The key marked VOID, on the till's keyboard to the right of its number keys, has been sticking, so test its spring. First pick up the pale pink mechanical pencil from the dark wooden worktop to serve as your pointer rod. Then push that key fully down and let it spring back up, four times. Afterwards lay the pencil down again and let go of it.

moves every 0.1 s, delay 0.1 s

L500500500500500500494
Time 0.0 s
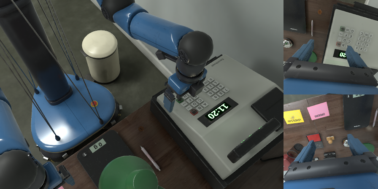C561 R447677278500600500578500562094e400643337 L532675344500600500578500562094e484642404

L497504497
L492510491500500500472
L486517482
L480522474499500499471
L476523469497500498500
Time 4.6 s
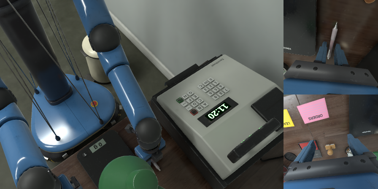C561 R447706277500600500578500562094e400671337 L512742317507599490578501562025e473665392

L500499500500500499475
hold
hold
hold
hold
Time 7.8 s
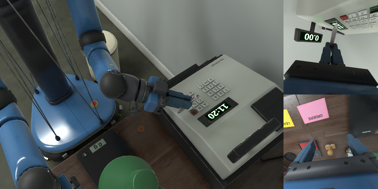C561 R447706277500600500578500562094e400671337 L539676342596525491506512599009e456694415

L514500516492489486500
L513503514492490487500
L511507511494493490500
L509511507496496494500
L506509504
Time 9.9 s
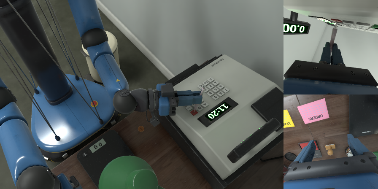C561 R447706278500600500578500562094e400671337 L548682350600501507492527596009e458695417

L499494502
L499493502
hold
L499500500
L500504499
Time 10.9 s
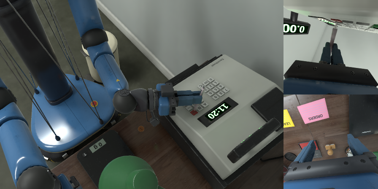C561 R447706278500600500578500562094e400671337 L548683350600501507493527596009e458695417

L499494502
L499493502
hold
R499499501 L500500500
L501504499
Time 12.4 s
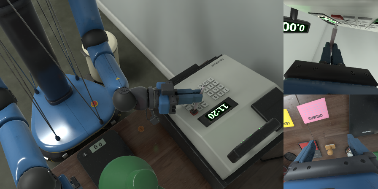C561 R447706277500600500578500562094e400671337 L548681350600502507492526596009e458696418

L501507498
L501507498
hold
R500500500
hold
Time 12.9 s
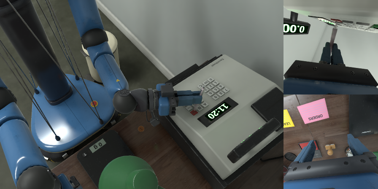C561 R447706278500600500578500562094e400671337 L548683350600501507492527596009e458695417

hold
L500498501
L498493501
L493487498502502503500
L488484493504505507500
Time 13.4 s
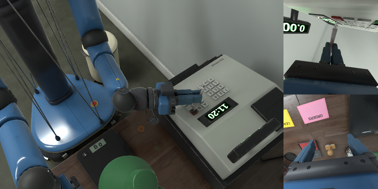C561 R447706277500600500578500562094e400671337 L547681350600503507493526596009e458696418

L486488490506508510500
L486494487508510512500
L485499484509510513500
L485502482508510513500
L484505481508510514500
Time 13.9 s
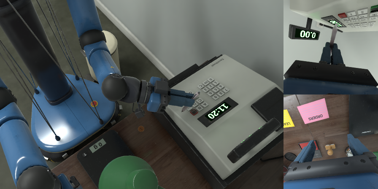C561 R447706278500600500578500562094e400671337 L539677343597524492505512599009e456695416

L483506480508511514500
L482509480509511514500
L482512481509510513500
L482514481508510513500
L483517482508511514500
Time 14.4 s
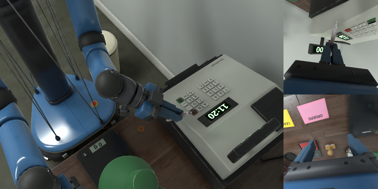C561 R447706278500600500578500562094e400671337 L530682332585549480523499597009e457691410

L484519483508511514500
L485521484508510514500
L485523485508510514500
L486525487509511514500
L487528489509511514500
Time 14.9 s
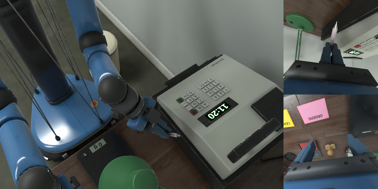C561 R447706278500600500578500562094e400671337 L521694322564573475544493590009e459686405

L488530490508510514500
L489532492508510514500
L490532493508511513500
L491534495508511513500
L492535497508510514500
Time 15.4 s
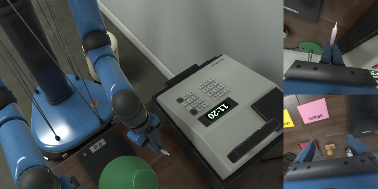C561 R447706278500600500578500562094e400671337 L515712318538590479563492577009e463682401

L493537498508510514500
L495538499508510513500
L496538500507509512500
L496536500505507509500
L498530501503504505500
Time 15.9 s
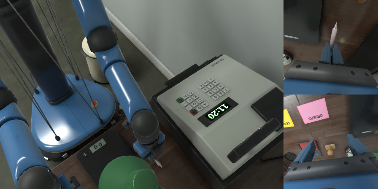C561 R447706278500600500578500562094e400671337 L512733317511599489577499564009e470672396

L499522501501502502500
L499513500
L499507501
L500502500
hold
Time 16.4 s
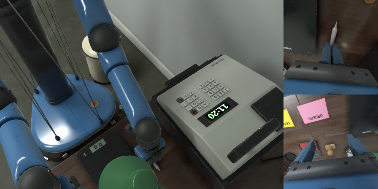C561 R447706278500600500578500562094e400671337 L511742317508599490579500562009e472666393

hold
L500500500500500500519
hold
hold
hold
hold
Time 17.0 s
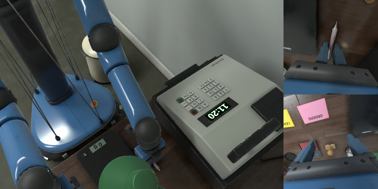C561 R447706278500600500578500562094e400671337 L512742317508599490579500562026e473665392

hold
L500498500500500500506
L500493500
L500487500500500500513
L499477501
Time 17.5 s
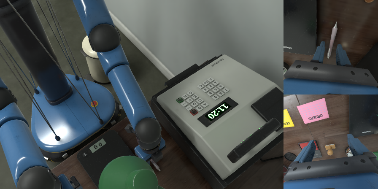C561 R447706278500600500578500562094e400671337 L512741317508599490579500562034e472666393

L499467501500500500513
L499461501
L500460501
L500468500
L500478500
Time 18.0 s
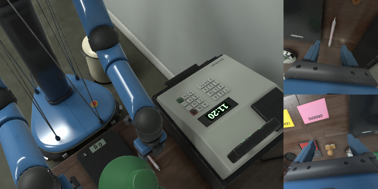C561 R447706278500600500578500562094e400671337 L511723317508599490579500562060e471669395

L500489500
L500496500
hold
hold
hold
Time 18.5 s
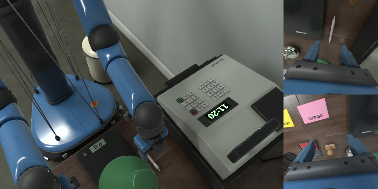C561 R447706278500600500578500562094e400671337 L511717317508599490579500562060e472668394

hold
hold
hold
hold
hold
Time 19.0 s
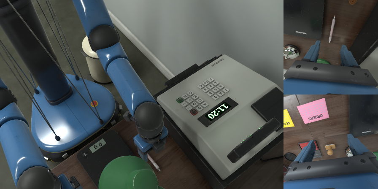C561 R447706278500600500578500562094e400671337 L511717317508599490579500562060e472668394

done
